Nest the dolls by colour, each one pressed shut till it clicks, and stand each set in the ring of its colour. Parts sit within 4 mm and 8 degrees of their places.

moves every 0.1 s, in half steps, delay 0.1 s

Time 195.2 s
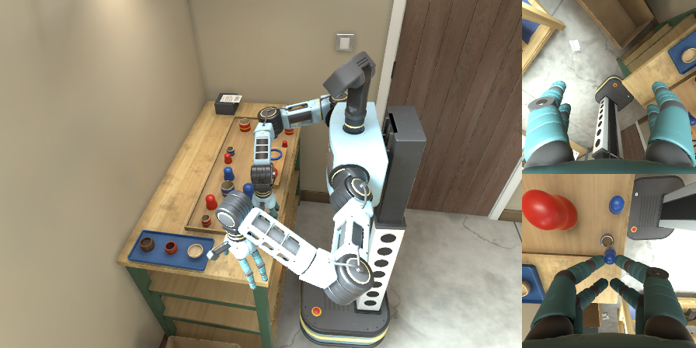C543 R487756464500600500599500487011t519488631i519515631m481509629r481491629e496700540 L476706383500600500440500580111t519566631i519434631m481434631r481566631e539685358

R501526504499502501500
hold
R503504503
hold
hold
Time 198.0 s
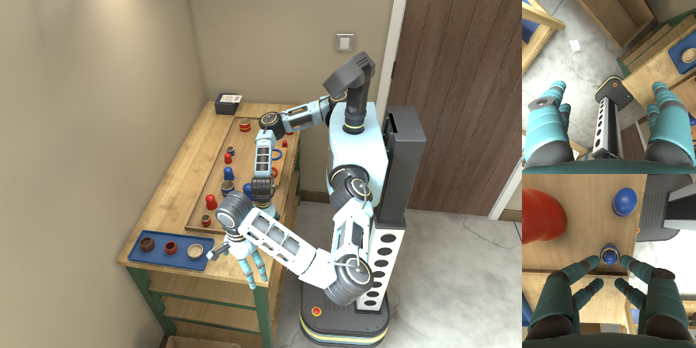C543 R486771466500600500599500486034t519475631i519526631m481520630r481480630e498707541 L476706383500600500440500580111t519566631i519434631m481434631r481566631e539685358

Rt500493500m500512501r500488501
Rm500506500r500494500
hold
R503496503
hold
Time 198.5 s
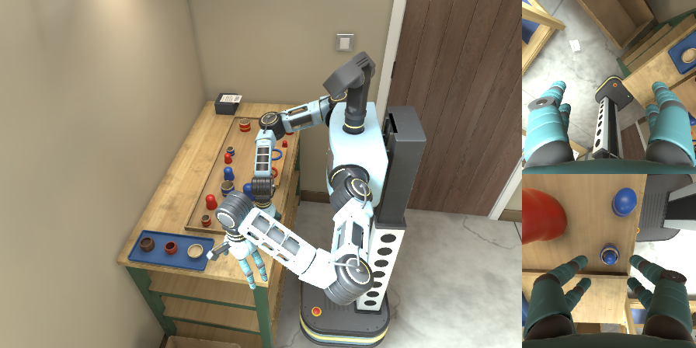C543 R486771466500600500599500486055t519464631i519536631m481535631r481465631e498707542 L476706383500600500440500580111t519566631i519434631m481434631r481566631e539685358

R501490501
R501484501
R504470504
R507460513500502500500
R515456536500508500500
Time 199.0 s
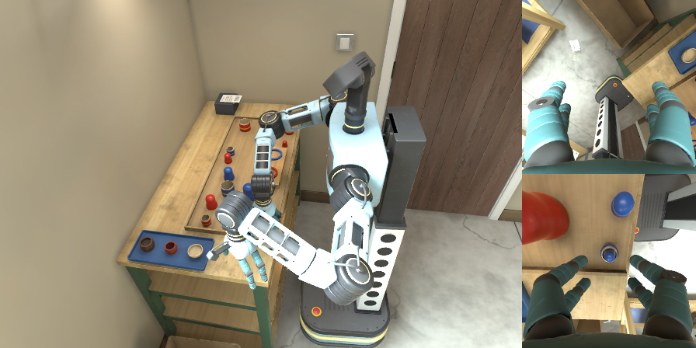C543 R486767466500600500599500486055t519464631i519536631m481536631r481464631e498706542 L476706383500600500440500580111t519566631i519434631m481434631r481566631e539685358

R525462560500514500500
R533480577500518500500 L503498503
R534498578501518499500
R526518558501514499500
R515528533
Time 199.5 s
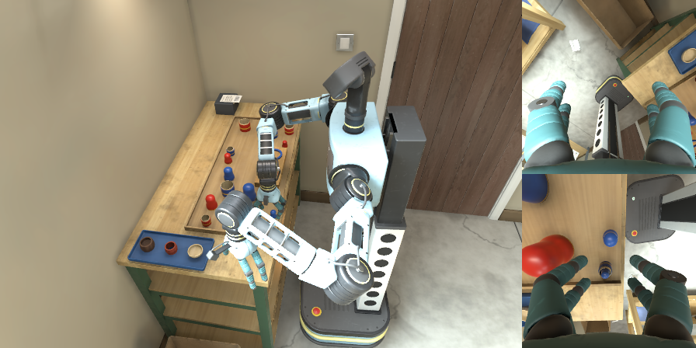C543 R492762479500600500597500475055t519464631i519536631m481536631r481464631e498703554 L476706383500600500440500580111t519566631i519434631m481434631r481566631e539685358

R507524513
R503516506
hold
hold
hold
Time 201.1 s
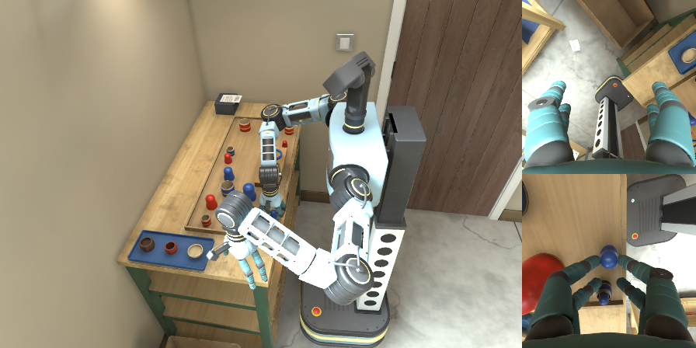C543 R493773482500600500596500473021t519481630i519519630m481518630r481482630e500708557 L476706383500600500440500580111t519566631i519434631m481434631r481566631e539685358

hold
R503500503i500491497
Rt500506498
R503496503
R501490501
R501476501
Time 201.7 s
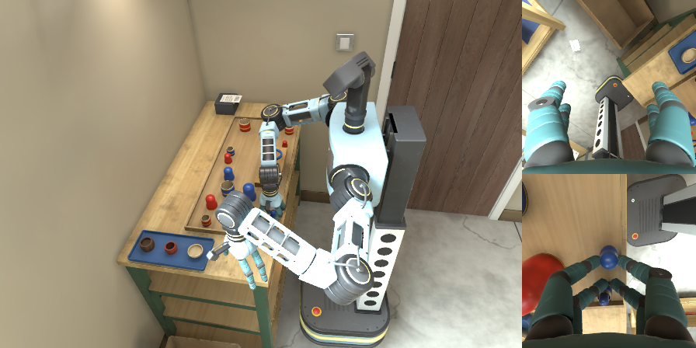C543 R493773482500600500596500473018t519483631i519518631m481509628r481491628e500708558 L476706383500600500440500580111t519566631i519434631m481434631r481566631e539685358

R501462499
R499446493
R496436482
R485436459
R477446436
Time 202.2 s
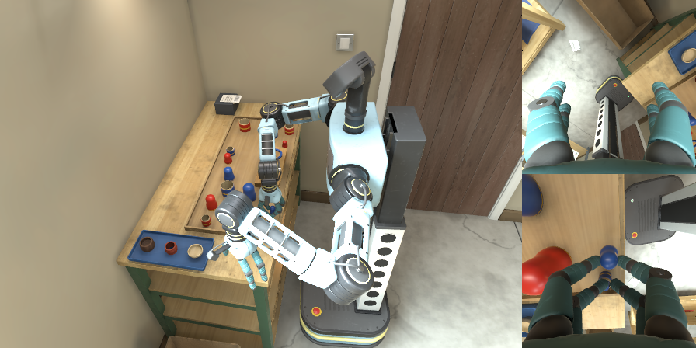C543 R492764481500600500596500473018t519483631i519518631m481509628r481491628e499705557 L476706383500600500440500580111t519566631i519434631m481434631r481566631e539685358

R471468425
R473488426
R480506447
R488514467
R495514486
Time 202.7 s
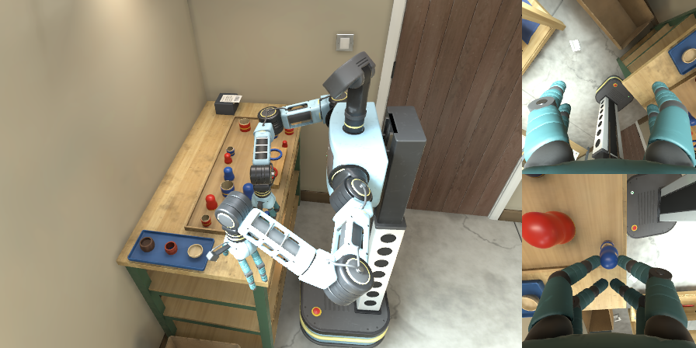C543 R486758466501600501596500473018t519483631i519518631m481509628r481491628e497702542 L476706383500600500440500580111t519566631i519434631m481434631r481566631e539685358

hold
R501504499
hold
hold
hold
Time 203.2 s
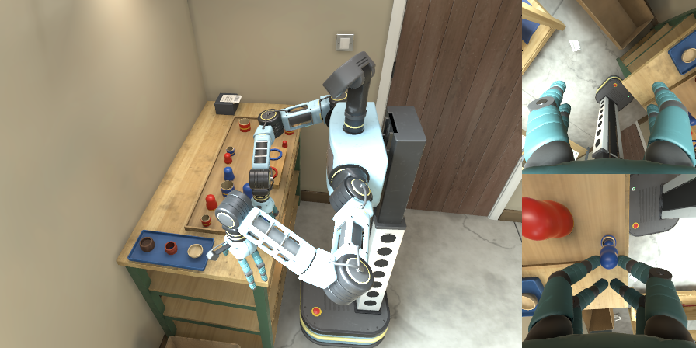C543 R486760464500600500596500473018t519483631i519518631m481509628r481491628e497702540 L476706383500600500440500580111t519566631i519434631m481434631r481566631e539685358

hold
R503502509t500513495i500480492m500490495r500510495
R504506516t500523489i500467481m500476485r500524485
R505512517t500528484i500459472m500470478r500530478
R504518513
R504524507t500528484i500457470m500471478r500529478
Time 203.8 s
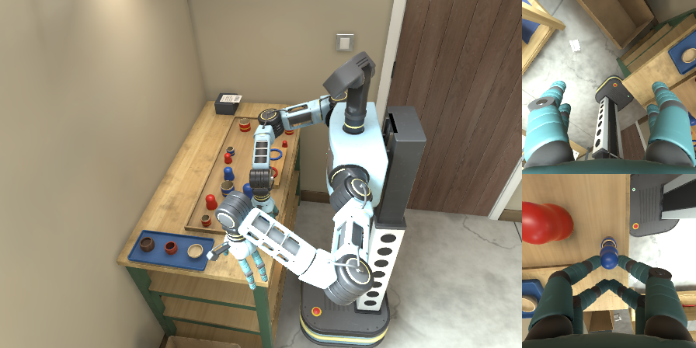C543 R486761466500600500596500473016t519485630i519517630m481505626r481495626e497703542 L476706383500600500440500580111t519566631i519434631m481434631r481566631e539685358

R501528504t500528485
R503526503
R501524501
R501522501
R501522501
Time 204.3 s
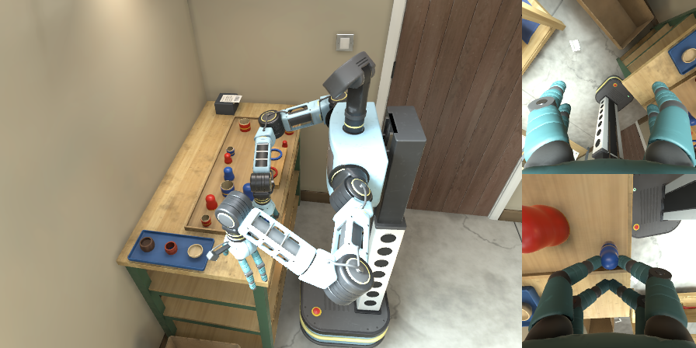C543 R486767466500600500596500473016t519485629i519517630m481505626r481495626e497705542 L476706383500600500440500580111t519566631i519434631m481434631r481566631e539685358

R503516503
hold
hold
R501500501t500526486i500460474m500474481r500526481
R503484503t500521491i500467482m500481488r500519488
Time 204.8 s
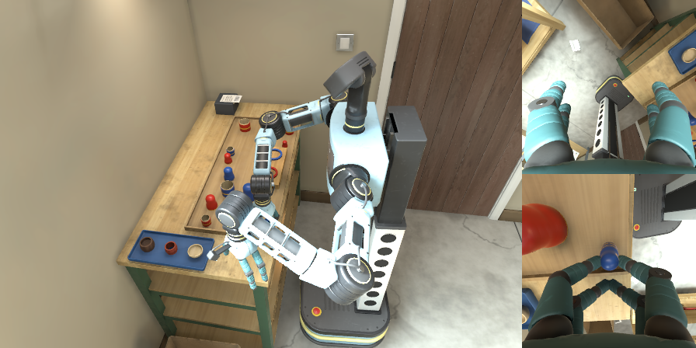C543 R486768466500600501596500473016t519485629i519517630m481505626r481495626e498706541 L476706383500600500440500580111t519566631i519434631m481434631r481566631e539685358

R503468503t500516494i500473488m500487493r500513493
R501448504t500513496i500477491m500491496r500509496
R498428510497502500500t500511496i500480492m500494497r500506497
R494412523500506500500t500510497i500482493m500496498r500504498
R482408551500514500500t500509497i500484494m500497499r500503499
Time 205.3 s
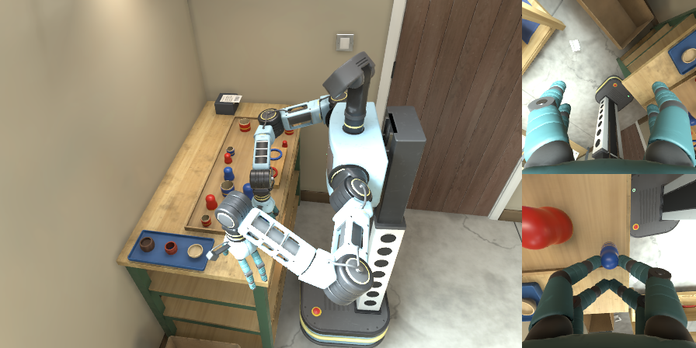C543 R486762467500600500596500473017t519484630i519518631m481506627r481494627e497703543 L476706383500600500440500580111t519566631i519434631m481434631r481566631e539685358

R472414580500522500500t500508497i500485494m500498499r500502499
R460434608500528500500i500486495m500499499r500501499
R453454624501532499500t500508498i500487496m500499500r500501500
R448476631501536499500t500507498i500488496
R448488634501536499500m500499500r500501500
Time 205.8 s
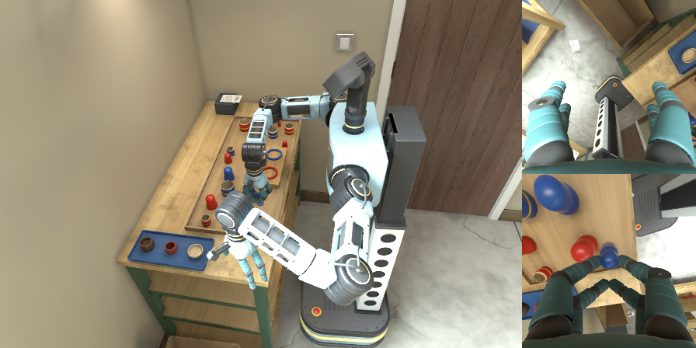C543 R479744484500600499591500458018t519484630i519518631m481507628r481493628e498696558 L476706383500600500440500580111t519566631i519434631m481434631r481566631e539685358

R448500634500538500500m500500499r500500499
R450504635500536500500
R450506635501536501500i500488496
R450504635503536500500
R450506635503536500500m500500501r500500501
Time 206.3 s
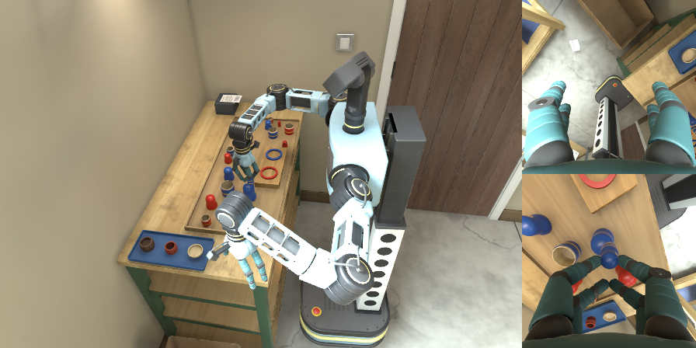C543 R468744512500600499576499435018t519484631i519518631m481507627r481492627e506695579 L476706383500600500440500580111t519566631i519434631m481434631r481566631e539685358

R448506634501536499500
R448506634500536500500
R448506634501536501500
R448506634501536501500
R450506632501536501500
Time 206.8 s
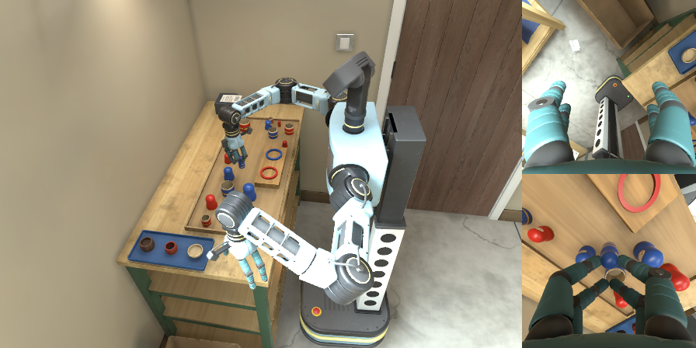C543 R456745541501600499556499417018t519484631i519518631m481508628r481492628e515695590 L476706383500600500440500580111t519566631i519434631m481434631r481566631e539685358

R450506632501538501500
R450508632501538501500
R448512634501536501500
R450516629501534501500
R454522617501532501500
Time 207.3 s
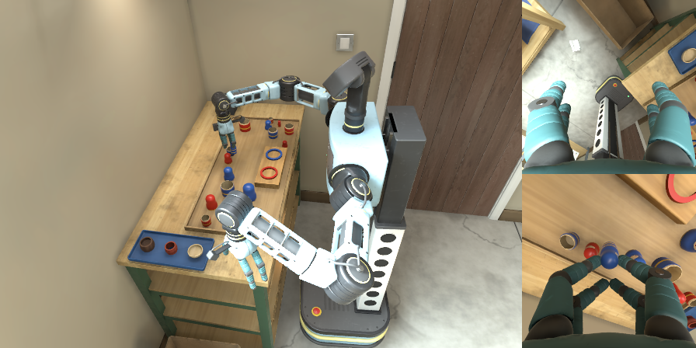C543 R445747570500600499531499405018t519484631i519518631m481508628r481492628e518695593 L476706383500600500440500580111t519566631i519434631m481434631r481566631e539686358

R462528598503528500500
R472532569503520500500
R482532542503512503500
R493522518503506503500
R498512507
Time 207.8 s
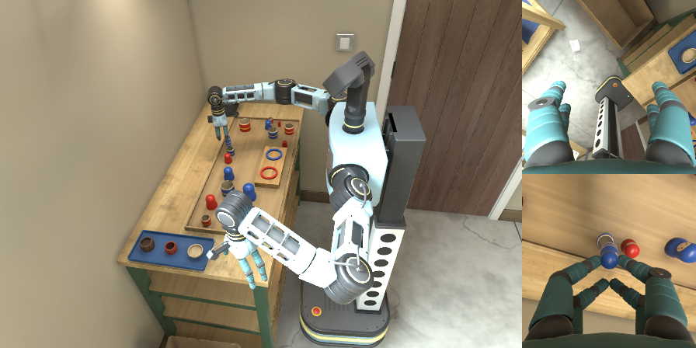C543 R437753589501600499513499401018t519484631i519518631m481508628r481492628e513696588 L476706383500600500440500580111t519566631i519434631m481434631r481566631e539686358

R501504501
hold
hold
hold
hold
hold
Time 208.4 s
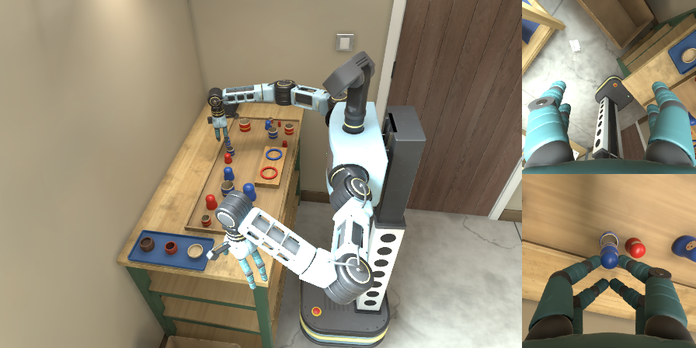C543 R436754590500600500512500401018t519484631i519518631m481508628r481492628e513697588 L476706383500600500440500580111t519566631i519434631m481434631r481566631e539686358

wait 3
R508502500
R514504500
R516508502
R513512502
R507518502
R504524501
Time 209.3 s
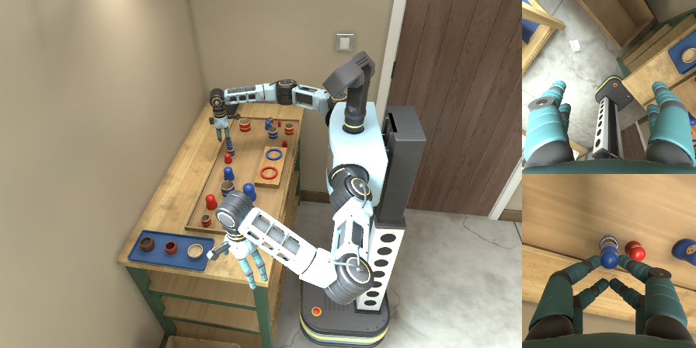C543 R438756590500600500512500401018t519484631i519518631m481508628r481492628e515698590 L476706383500600500440500580111t519566631i519434631m481434631r481566631e539686358

R503530500
R503536500
R503536500
R503532500
R503524500
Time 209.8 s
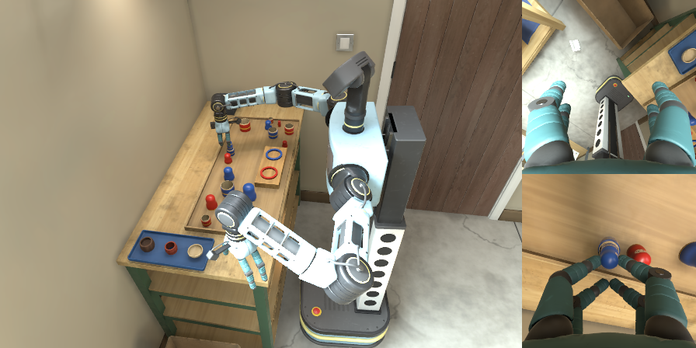C543 R438763591500600500512500401018t519484631i519518631m481508628r481492628e515700589 L476706383500600500440500580111t519566631i519434631m481434631r481566631e539686358

R503518500
hold
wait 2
Rt500505499i500492498
Rt500502499i500497499
Rt500499500i500501500m500501500r500499500
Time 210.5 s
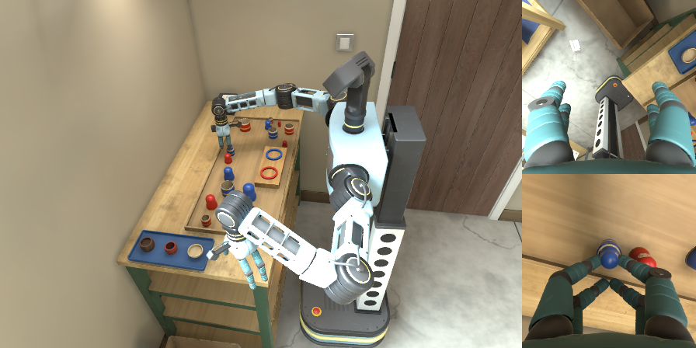C543 R438766591500600500512500401019t519483631i519519632m481508628r481492628e515702588 L476706383500600500440500580111t519566631i519434631m481434631r481566631e539686358

Rt500497500i500503500m500504500r500496500
Rt500495500i500505500m500506501r500494501
Rt500490500i500509499m500514502r500486502
Rt500493500i500505499m500513502r500487502
Rm500511502r500489502
Rm500507501r500493501
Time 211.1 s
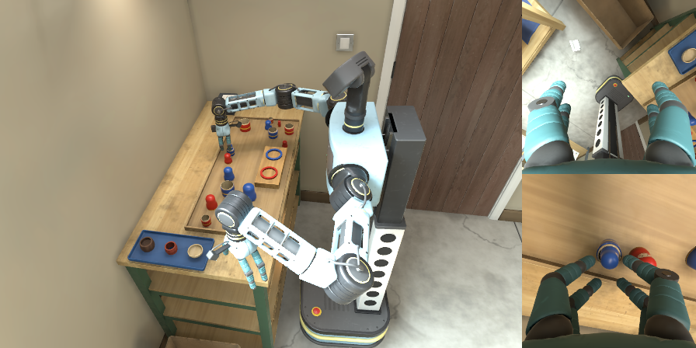C543 R438766591500600500512500401036t519474631i519526631m481521630r481479630e515702588 L476706383500600500440500580111t519566631i519434631m481434631r481566631e539686358

hold
hold
hold
R503496500
R503490500
R503482500
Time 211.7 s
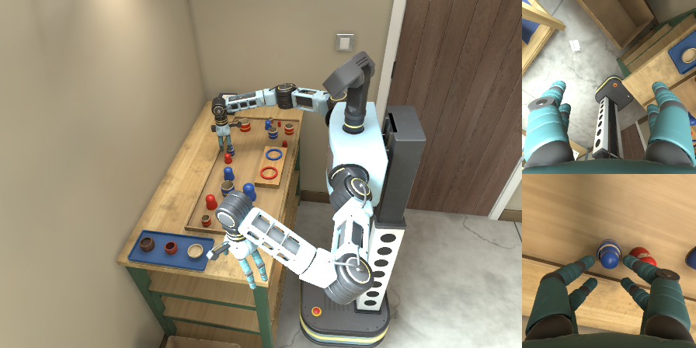C543 R438766591500600500512500401036t519474631i519526631m481525631r481475631e515702588 L476706383500600500440500580111t519566631i519434631m481434631r481566631e539686358

R503470500
R506456503
R518444516500498500500
R536438535
R561446558500496500500
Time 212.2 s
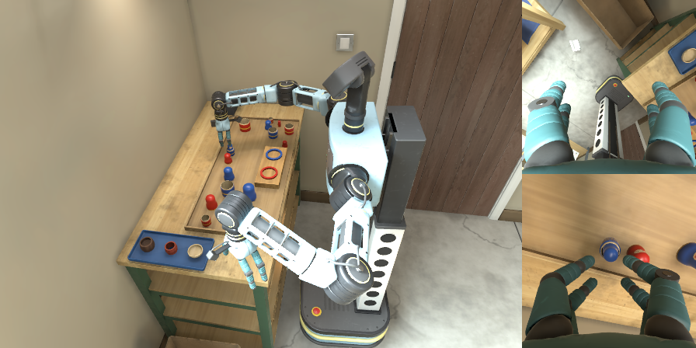C543 R440758592500600500512500401036t519474631i519526631m481525631r481475631e516699590 L476706383500600500440500580111t519566631i519434631m481434631r481566631e539686358

R581462575499494499500
R592482586499494499500
R595496589499494499500
R596508591500494500500
R595514589500492500500
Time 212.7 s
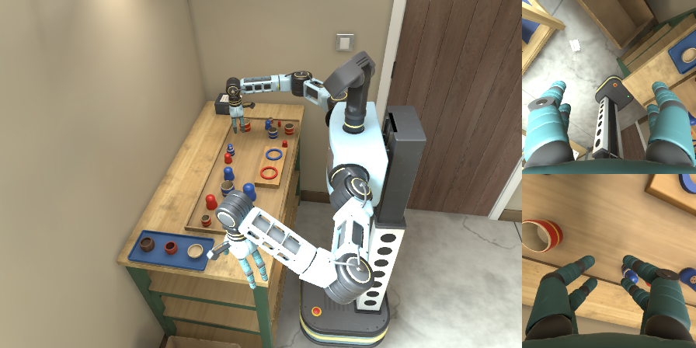C543 R457752608499600500516500401036t519474631i519526631m481526631r481474631e532696603 L476706384500600500440500580111t519566631i519434631m481434631r481566631e539686358

R595518589499492499500
R595520589500492497500
R595524589500494497500
R592524586501494499500
R585526579500494500500
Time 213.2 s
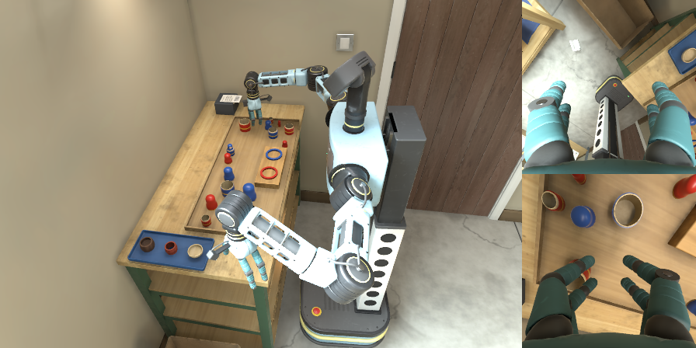C543 R475756626500600499521499402036t519474631i519526631m481526631r481474631e550694610 L476706384500600500440500580111t519566631i519434631m481434631r481566631e539685358

R574526568
R554524550500496500500
R536520535 L501500499
R520514517
R510508507
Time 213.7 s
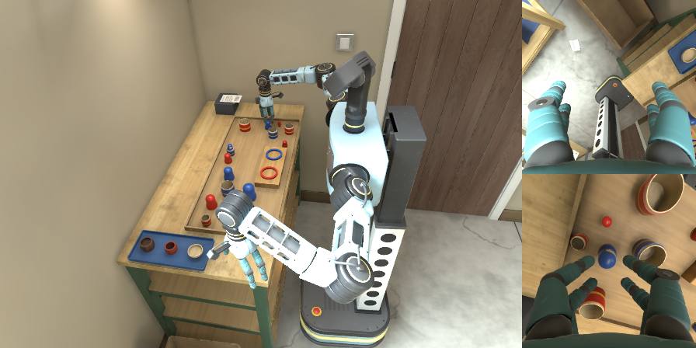C543 R490762640500600499525499403036t519474631i519526631m481526631r481474631e559693611 L476706384500600500440500580111t519566631i519434631m481434631r481566631e539685358

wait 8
R501498499
hold
hold
R500506497t500504500i500496500m500495500r500505500
R499516499
R499526499t500504500i500496500
